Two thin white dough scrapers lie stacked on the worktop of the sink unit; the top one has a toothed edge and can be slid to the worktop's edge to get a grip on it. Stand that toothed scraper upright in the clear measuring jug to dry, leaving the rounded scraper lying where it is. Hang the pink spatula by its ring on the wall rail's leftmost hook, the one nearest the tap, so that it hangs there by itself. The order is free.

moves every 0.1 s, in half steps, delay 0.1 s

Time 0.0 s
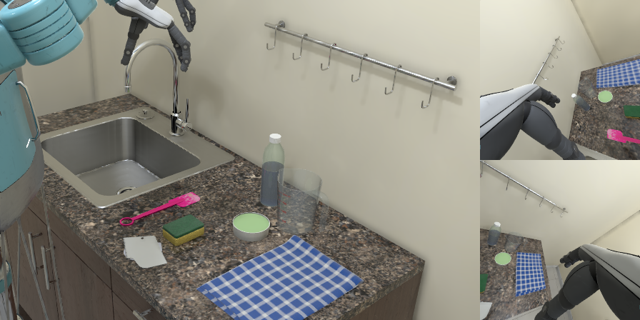C528 R461603543500600500600500493096t515488623i521606624m504606625e430567472 L456614643500600500400500507096t515512623i521394624m504394625e381611668

hold
L500512496500502500500t500496501i500505501m500505500
L503530488497508501500
L507552481495514501500
L508568475495518501500t500498500
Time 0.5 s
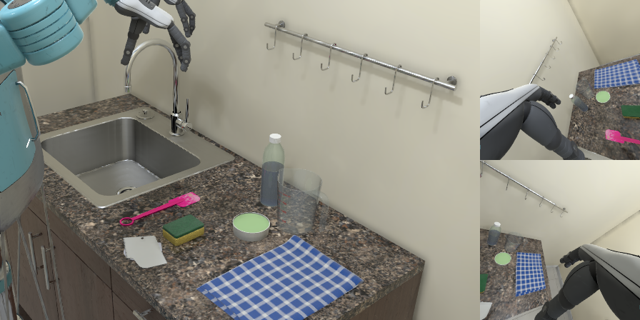C528 R461603543500600500600500493096t515488623i521606624m504606625e430567472 L457618642500600498401500511095t515508624i521399625m504398625e381613668

L508588467495522501500t500499500
L508604458492526502500
L508612451492528502500
L505612447493526500500
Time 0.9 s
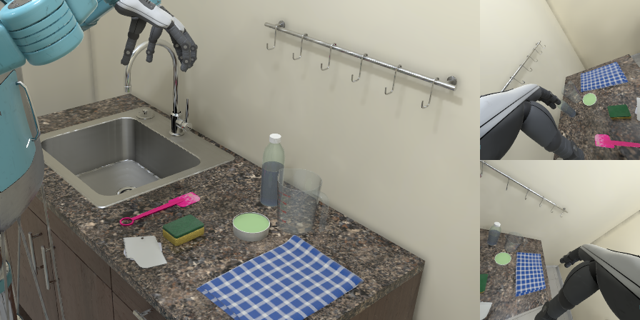C528 R461603543500600500600500493096t515488623i521606624m504606625e430567472 L458640632497600493405499530093t515507624i521399625m504399625e379629663

L503610444494526499500
L500608440494526499500
L498606436497524498500
L495604432499524497500
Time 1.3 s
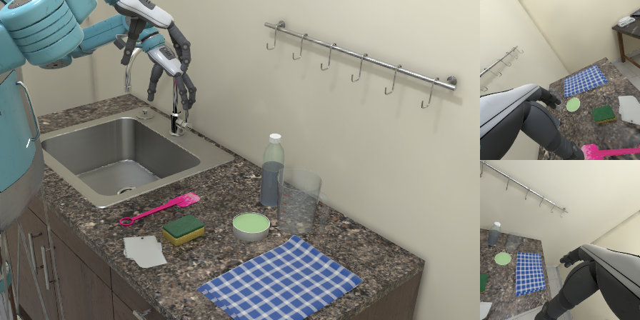C528 R461603543500600500600500493096t515488623i521606624m504606625e430567472 L459663620496599490412501547093t515507624i521399625m504399625e376640657

L493602429499524497500
L491598425499522497500
L488596421500522496500
L487592418503522495500
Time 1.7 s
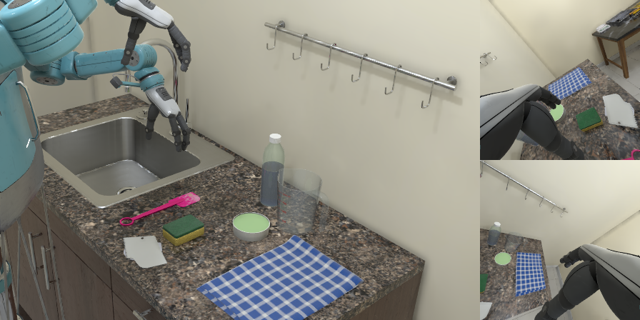C528 R461603543500600500600500493096t515488623i521606624m504606625e430567472 L457684604497600491421503561093t515507624i521399625m504399625e374649649

L484590416503522495500
L483588414505522496500
L481584410505522496500e503544444
L480580407506522494500e503542439
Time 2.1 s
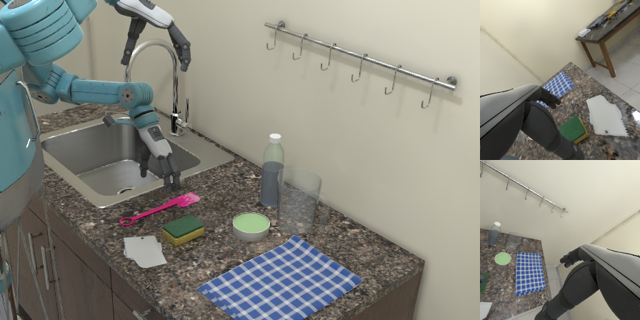C528 R461603543500600500600500493096t515488623i521606624m504606625e430567472 L453703586498600495432503573093t515507624i521399625m504399625e375658639

L480580416507520495500e501536443
L483580430506516497500
L490576454504510498500
L493570480
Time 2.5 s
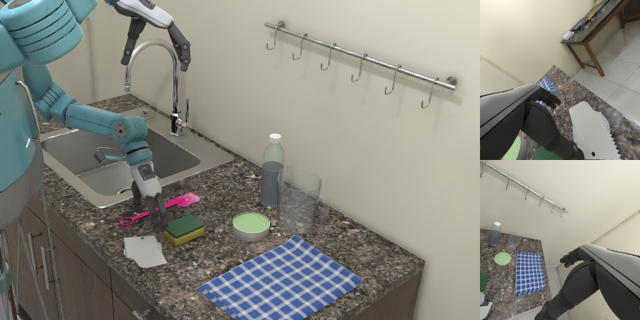C528 R461603543500600500600500493096t515488623i521606624m504606625e430567472 L450718572500600499441501581093t515507624i521399625m504399625e375664630

L498556496
L500540500
L500522500
hold
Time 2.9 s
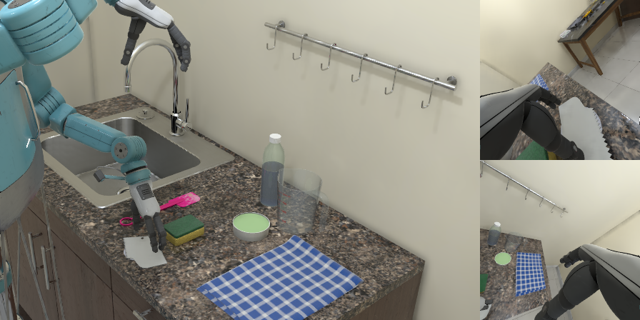C528 R461603543500600500600500493096t515488623i521606624m504606625e430567472 L449728571501600499441501581093t515507624i521399625m504399625e375666626

L500502500500502500500
hold
L499500502500500500500
hold
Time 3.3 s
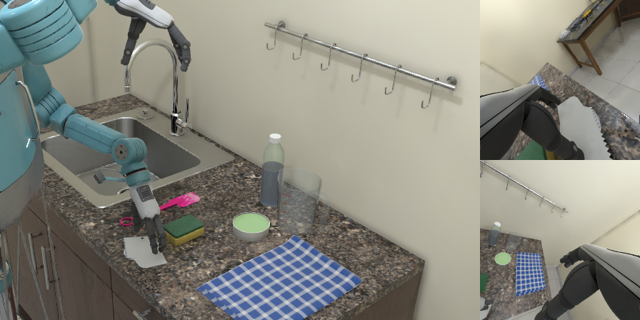C528 R461603543500600500600500493096t515488623i521606624m504606625e430567472 L449729570501600499442501582093t515507624i521399625m504399625e376666626

L500498500
L501500498
L501504498
L499508497
L499510497
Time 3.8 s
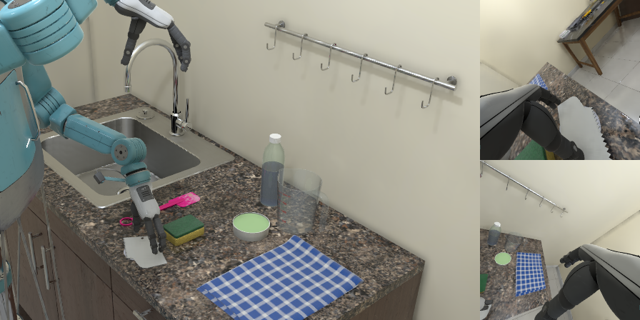C528 R461603543500600500600500493096t515488623i521606624m504606625e430567472 L449729570501600499442501581093t515507624i521399625m504399625e375666626

L499512497
L499512497
L500510500
L500510500
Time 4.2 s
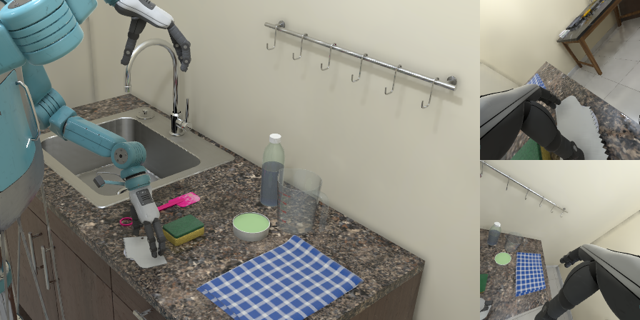C528 R461603543500600500600500493096t515488623i521606624m504606625e430567472 L449732570501600499442501581093t515507624i521399625m504399625e376666625

L500512500
L500512500
L500510500
L500510500
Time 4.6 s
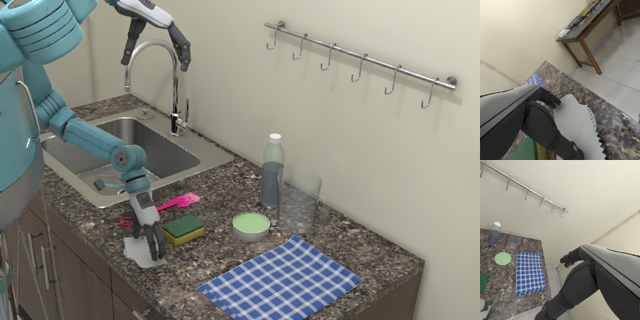C528 R461603543500600500600500493096t515488623i521606624m504606625e430567472 L449734570501600499442501581093t515507624i521399625m504399625e376667624

L500512500
L500500500
hold
hold
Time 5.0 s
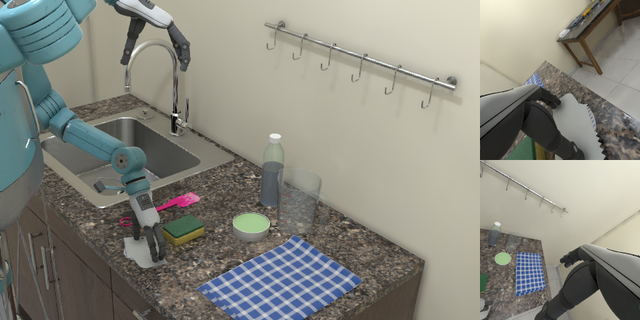C528 R461603543500600500600500493096t515488623i521606624m504606625e430567472 L449735570501600499442502581093t515508624i521399625m504399625e376667624

hold
hold
hold
Lm500501500
